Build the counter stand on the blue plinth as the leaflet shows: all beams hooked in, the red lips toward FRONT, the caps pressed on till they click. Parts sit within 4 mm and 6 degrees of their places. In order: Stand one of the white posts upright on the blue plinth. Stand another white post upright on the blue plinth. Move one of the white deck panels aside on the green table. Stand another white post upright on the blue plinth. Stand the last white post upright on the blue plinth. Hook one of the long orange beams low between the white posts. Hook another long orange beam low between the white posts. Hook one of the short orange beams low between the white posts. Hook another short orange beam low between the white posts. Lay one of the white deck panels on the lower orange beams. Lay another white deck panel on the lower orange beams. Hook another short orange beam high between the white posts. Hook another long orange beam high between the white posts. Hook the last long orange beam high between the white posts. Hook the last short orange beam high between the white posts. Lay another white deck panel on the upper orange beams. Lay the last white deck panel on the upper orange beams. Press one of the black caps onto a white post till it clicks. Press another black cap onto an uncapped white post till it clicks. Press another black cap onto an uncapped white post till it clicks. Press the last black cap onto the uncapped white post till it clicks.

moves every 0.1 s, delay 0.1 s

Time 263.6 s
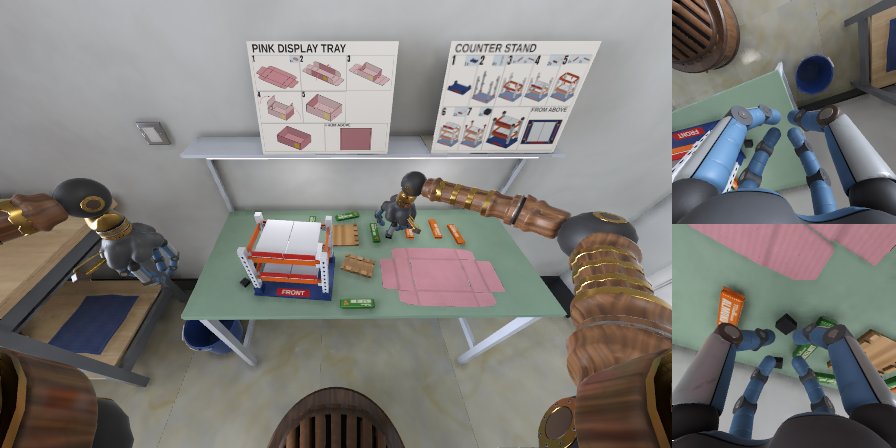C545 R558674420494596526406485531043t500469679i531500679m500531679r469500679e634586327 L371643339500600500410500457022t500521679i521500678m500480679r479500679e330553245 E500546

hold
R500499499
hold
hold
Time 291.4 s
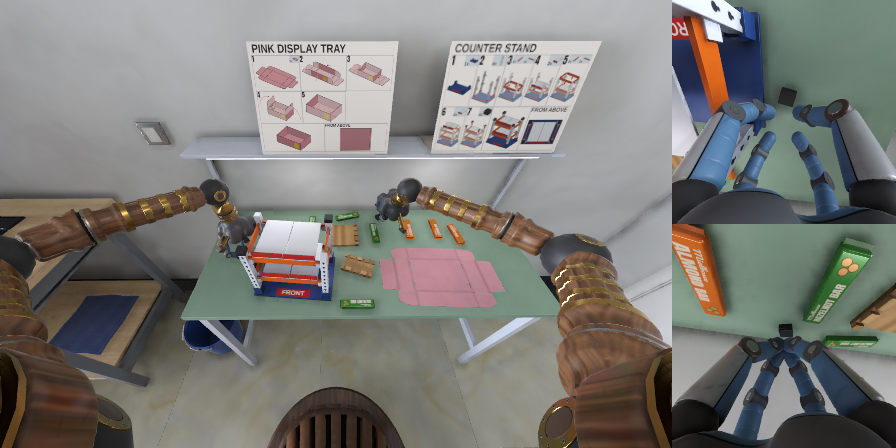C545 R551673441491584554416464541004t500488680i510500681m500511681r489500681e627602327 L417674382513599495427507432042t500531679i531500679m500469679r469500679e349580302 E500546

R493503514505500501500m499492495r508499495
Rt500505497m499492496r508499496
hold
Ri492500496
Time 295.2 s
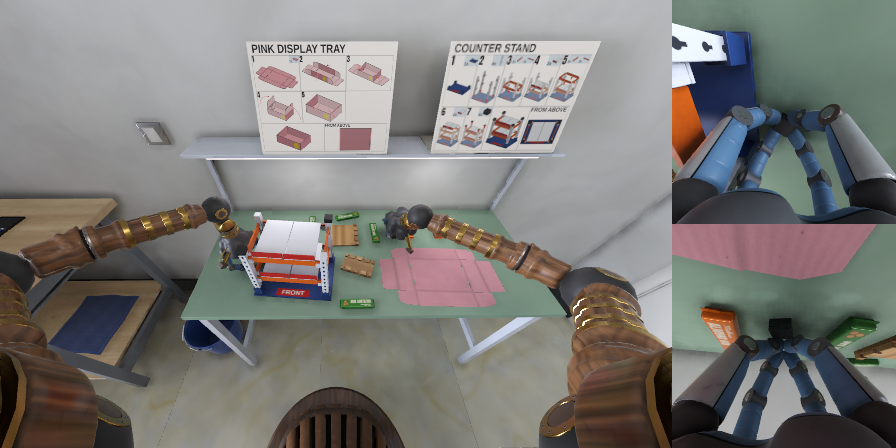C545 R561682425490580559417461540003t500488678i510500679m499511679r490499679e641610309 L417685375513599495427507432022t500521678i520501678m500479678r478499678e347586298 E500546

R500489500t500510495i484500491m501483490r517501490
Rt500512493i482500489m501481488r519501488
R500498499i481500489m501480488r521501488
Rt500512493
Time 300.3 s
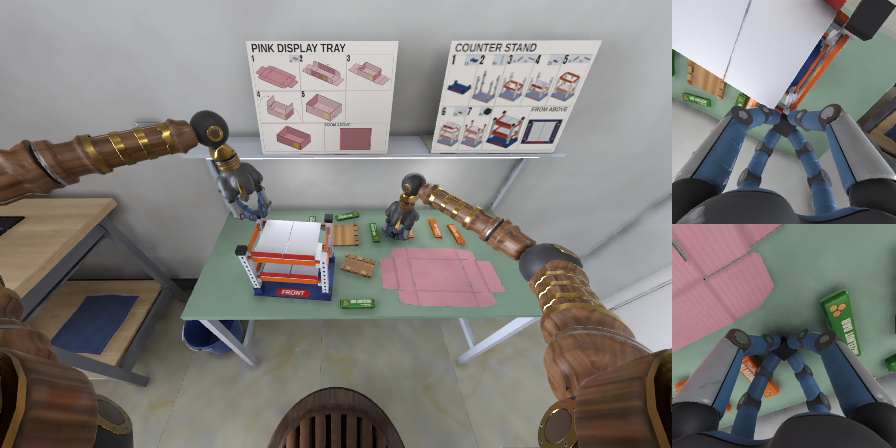C545 R565685418497600508467491594022t500480678i520500679m500521678r479500678e625610324 L434626386513599504472507404023t500521678i521500679m500479678r478500677e353552308 E500546

Rm500483491 L500508498500500500500t499490495i485499492m498515492r515502492
Li482500490m500517491r515500493
L500507499
Li483500491
hold
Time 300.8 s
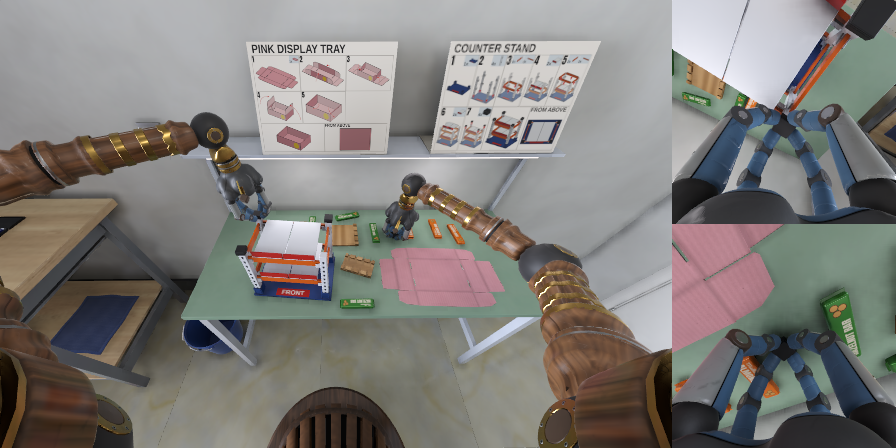C545 R565685418497600508467491594022t500480678i520500679m500521679r479500678e625610325 L434626387513599504472508404022t500520677i521500678m500479678r479499677e352552309 E500546

hold
L500504498
L500500498
L500496499
L501494499
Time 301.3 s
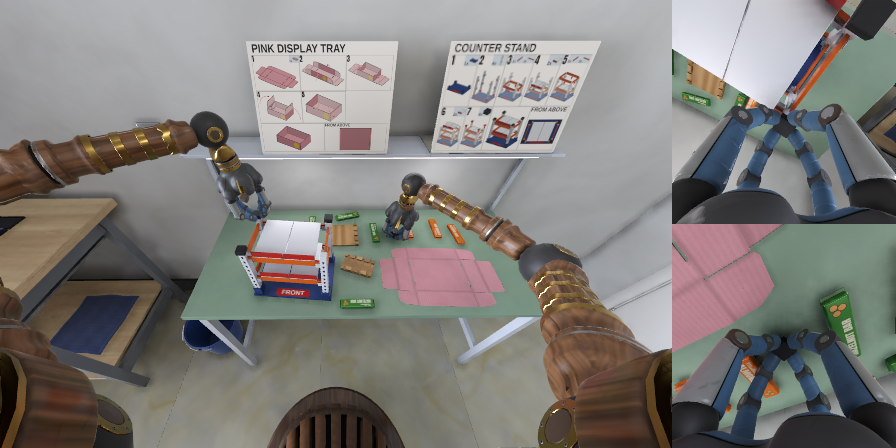C545 R565685418497600508467491594022t500480678i520500679m500521679r479500678e625610324 L434626386513599503472507404022t500521678i521501678m500479678r478499677e353552308 E500546

L501494498
hold
hold
hold
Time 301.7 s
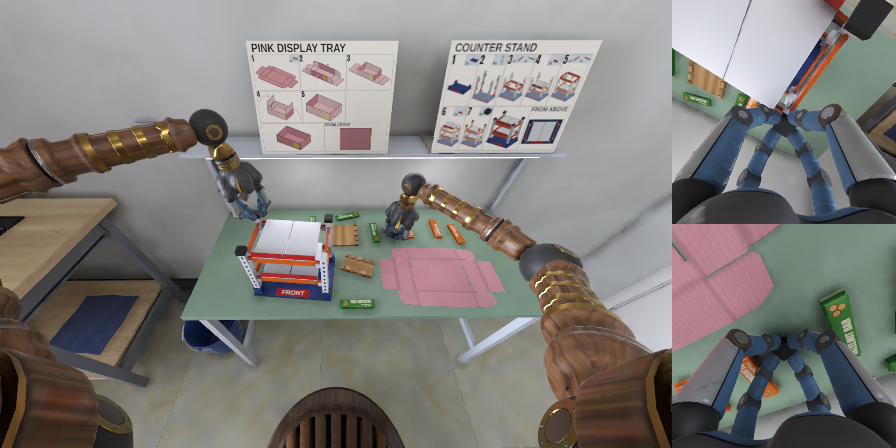C545 R565685417497600508467491594022t500480678i520500679m500521679r479500678e625610324 L434625386513599503472507404022t500521678i521501678m500479678r478499677e353551308 E500546

L500499499
L500500499t500492496i487499493m500513494r512501494
Lt500497499i495500498m500504498r504500498
Lt500501500i501500500m500499500r499500500
Lt500501500i501500500r499500500
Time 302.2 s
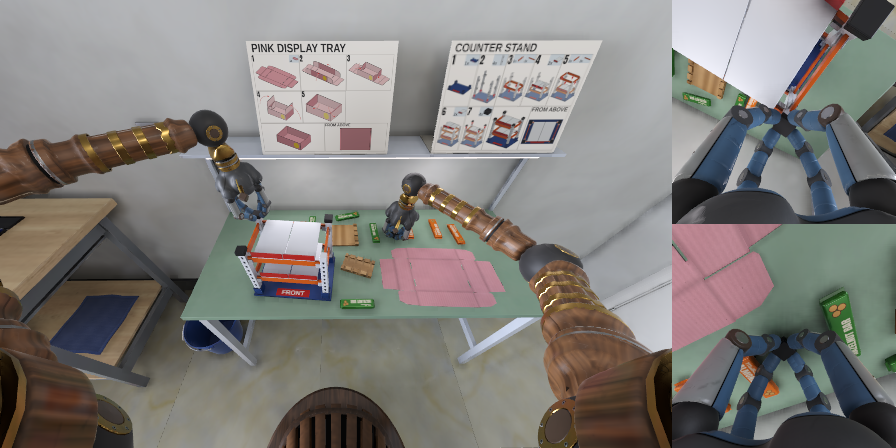C545 R565685417497600508467491594022t500480678i520500679m500521679r479500678e625610324 L434625386513599503472507404024t500522678i522501679m501478679r478499678e352552308 E500546

Lt500502499i501500499m500499499r498500499
Lt500502499i502500499m500498499r498500499
Lt500503500i503500500m500497500r497500500
Lt500501500i502500500m500498500r498500500
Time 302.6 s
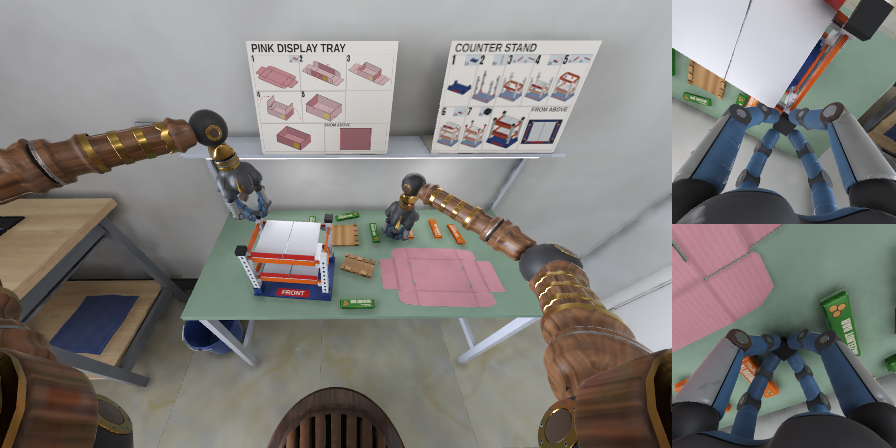C545 R565685417497600508467491594022t500480678i520500679m500521679r479500678e625610324 L434625386513599504472507404029t500524677i524501678m500476678r475499677e352552308 E500546

R500497498500499500500 L501498499t500501501i503500501m500498501r499500501
R497486495500498500500e501491504 L501487499t500502501i503499500m500498500r499500501
R492472491500496500500 L498477497500501500500
R482463480500491500500 L484482487501506501500r499501501e493490488
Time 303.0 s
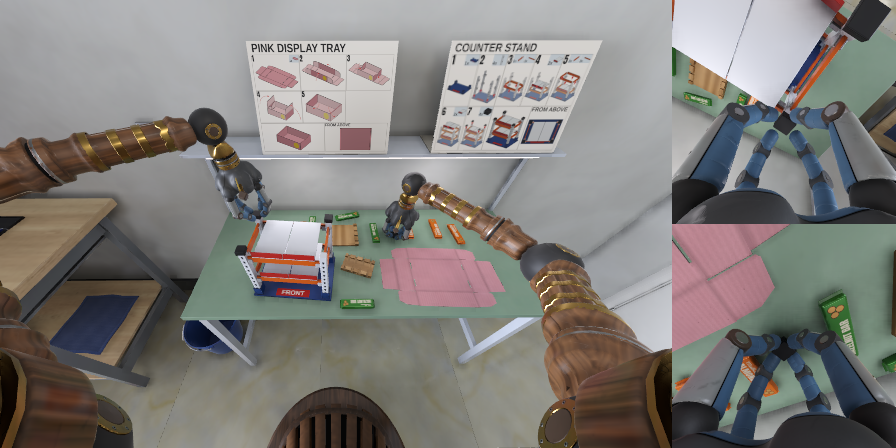C546 R564681416497600508465491593022t500480678i520500679m500521679r479500678e627607324 L434622386513599503472507404033t500526678i527501679m500474679r473499678e352549307 E500546

R471462470500486500500i482499490m501483491 L469495476501511502500
R465462465500484499500 L458507469501515503500
R463462464499483499500e499484508 L454516467501517503500e477511464
R462463464498482500500e496483511 L454520467500517503500e478510462
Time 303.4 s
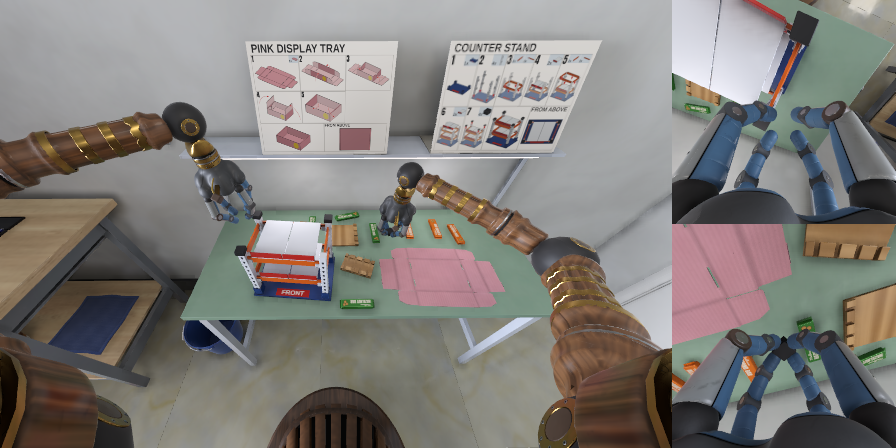C545 R552665403496600509446491584022t500480678i520500679m500521678r479500678e629601325 L420621376511599503454508411035t500527679i528500679m500473678r472500679e342550292 E500546

R462463465498482500500e493484512 L455520467500517504500e481510461
R463464465498482500500e490484514 L456520466500517504500e482511460
R463464464498482500500e488483515 L456519466500516504500e484510459
R462464463499482500500e485484516 L456519466500516504500e487509458
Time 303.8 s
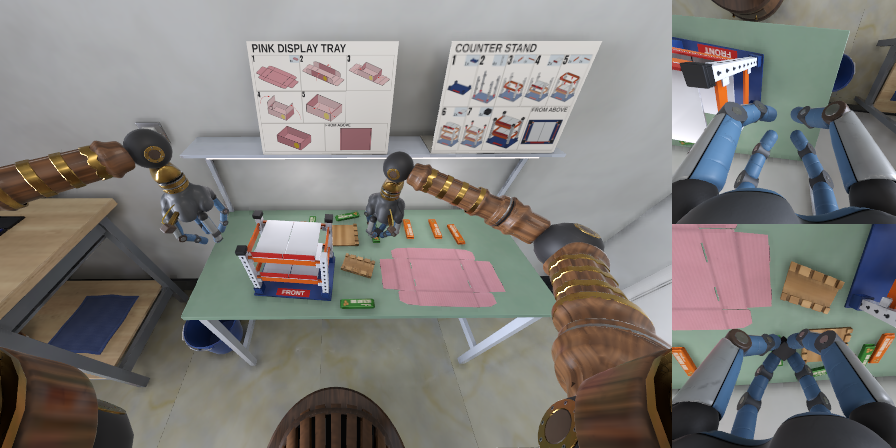C545 R536649388495600506426492566022t500480678i520500679m500521678r479500678e627593330 L400630361507600502432506427035t500527679i528500679m500473678r472500679e334555271 E500546

R463464464499482500500e483483517 L456519466500517504500e490509458
R462465463498482501500e480483518 L457519467499517503500e492508459
R462465463498482501500 L460517469499516503500e494506462
R461468462499482501500 L467514474500513503500e497505470
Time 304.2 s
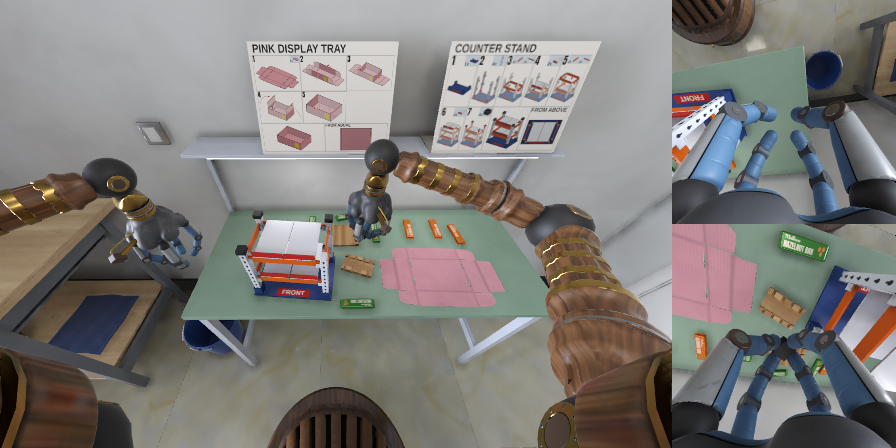C545 R519633372494600504410492544022t500480678i520500679m500521678r479500678e619585338 L380639347503600501416503446035t500527679i528500679m500473678r472500679e330559251 E500546

R460471461499482501500 L477510480500509503500
R460477460499482501500 L488505489499505502500
R461483461499483501500e464487518
R467489467499487501500e473476514
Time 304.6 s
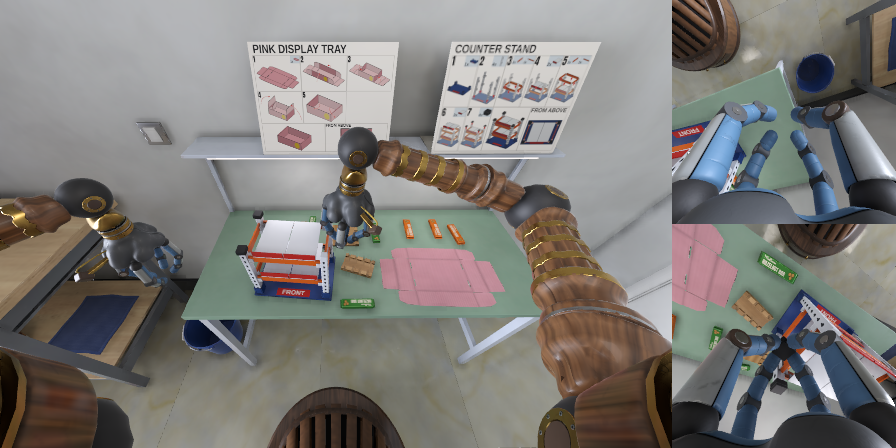C545 R502622355492600502402492518022t500480678i520500679m500521678r479500678e606579346 L371643340500600500410500457035t500527679i528500679m500473678r472500679e330560245 E500546

R475494475499491501500e481476510
R487497485500495501500
hold
hold
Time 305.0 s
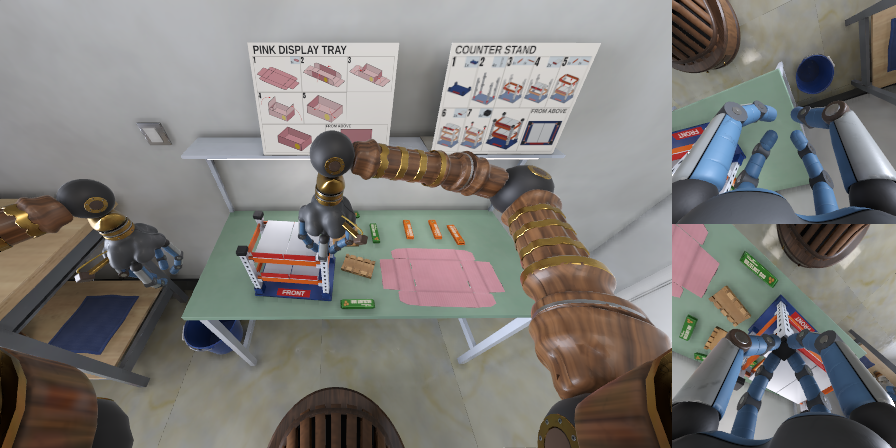C545 R493620346492600502401492506022t500480678i520500679m500521678r479500678e601573349 L372644340500600500410500457035t500527679i528500679m500473678r472500679e330559245 E500546

hold
R500502499499499500500
R499504498
R500505498
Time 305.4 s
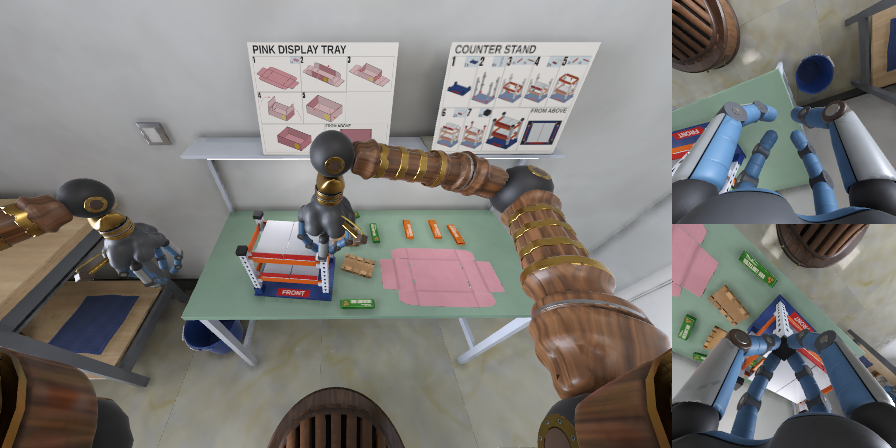C545 R492621346492600500401492506022t500480678i520500679m500521678r479500678e600574349 L371644340500600500410500457035t500527679i528500679m500473678r472500679e330560245 E500546

R501506499
R501506499
R501505499
R501505499
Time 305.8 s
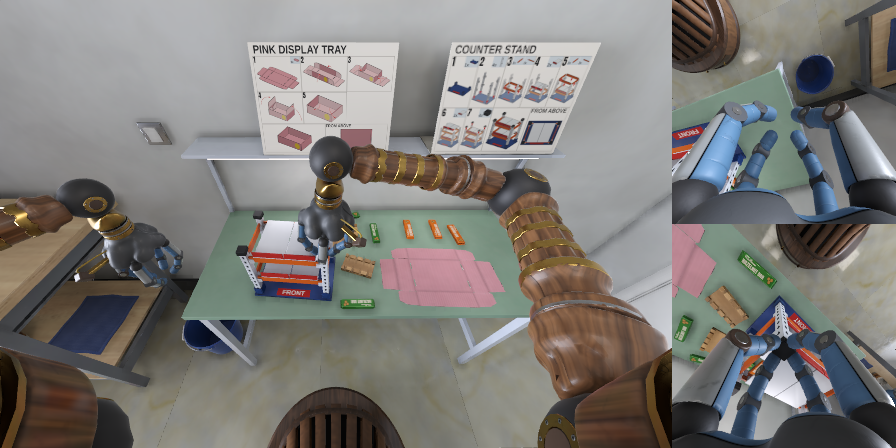C545 R492624346492600500401492506022t500480678i520500679m500521678r479500678e600576348 L371644340500600500410500457035t500527679i528500679m500473678r472500679e330560245 E500546

R501505499
R501503499
hold
hold
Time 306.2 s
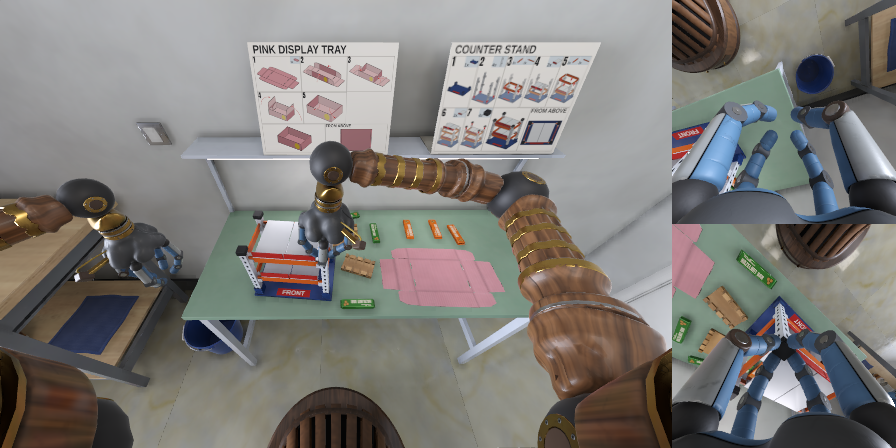C545 R492626346492600500401492506022t500480678i520500679m500521678r479500678e600577348 L371644340500600500410500457035t500527679i528500679m500473678r472500679e330560245 E500546

R501502499
R501506499
R501507499
R501509499
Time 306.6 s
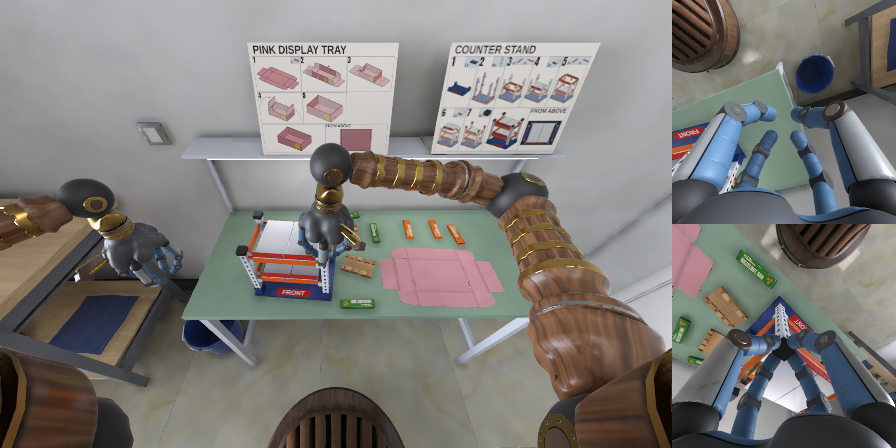C545 R492627346491600501401491506021t500480678i520500678m500521678r479500678e600578348 L371644340500600500410500457035t500527679i528500679m500473678r472500679e330560245 E500546

R501509499
hold
hold
R501504499
R501500499
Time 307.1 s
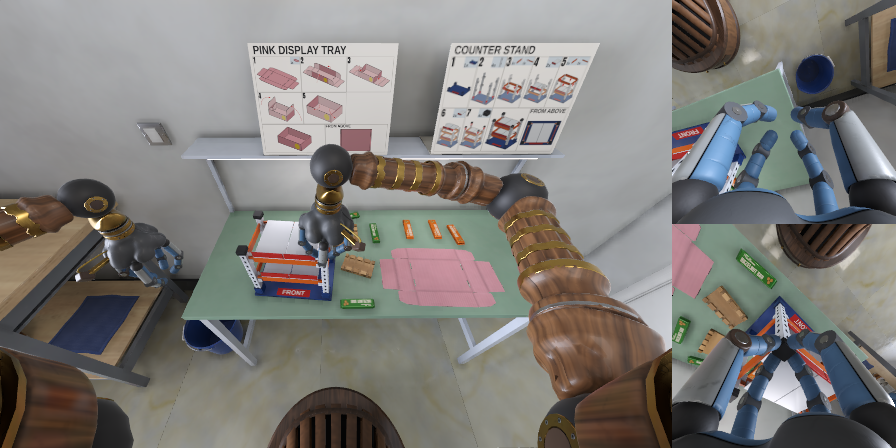C545 R492627346492600501401492506021t500480678i520500678m500521678r479500678e600578349 L371644340500600500410500457035t500527679i528500679m500473678r472500679e330560246 E500546

R501497499
R501494498
R501494498
hold
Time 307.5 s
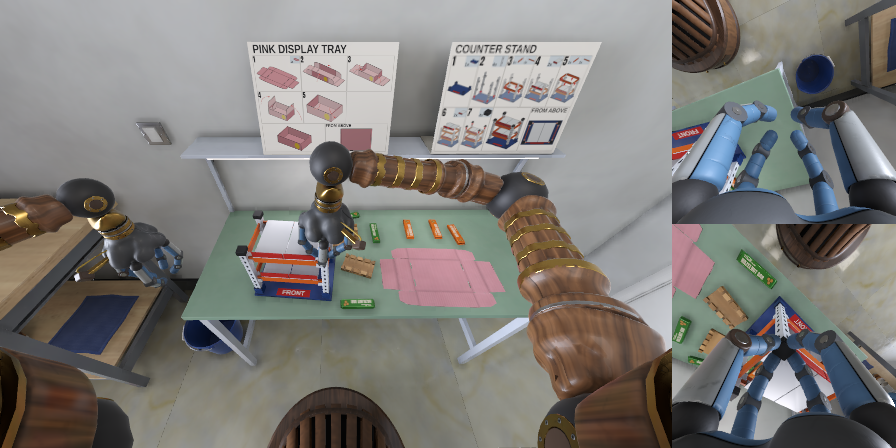C545 R492625346492600500401492506022t500480678i520500679m500521679r479500678e600577348 L371644340500600500410500457035t500527679i528500679m500473678r472500679e330559245 E500546

hold
hold
R501500499
R501501499t500509495i486500493m500486493r513500493
Rt500503499i495500498m500495498r504500498
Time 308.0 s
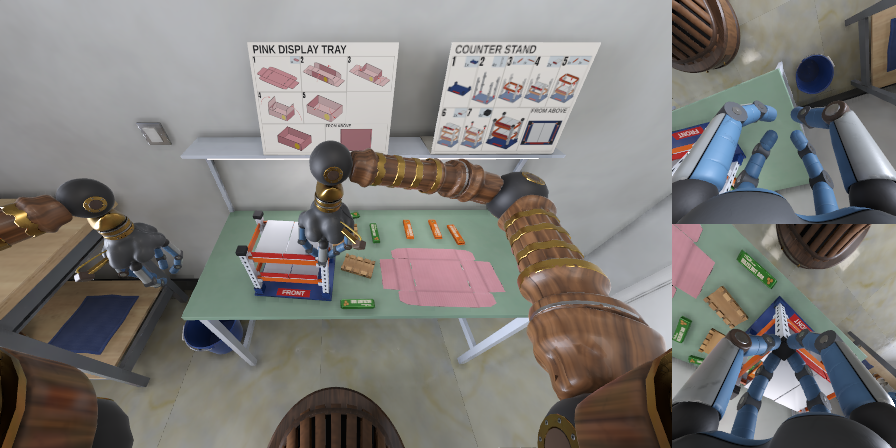C545 R492626346492600500401492506022t500480678i520500679m500521679r479500678e600577348 L371644340500600500410500457035t500527679i528500679m500473678r472500679e330559245 E500546

Rt500499500i501500500m500501500r499500500
Rt500499500m500501500r499500500
Rt500498499i501500499m500502499r499500499
Rt500498499i502500499m500502499r498500499
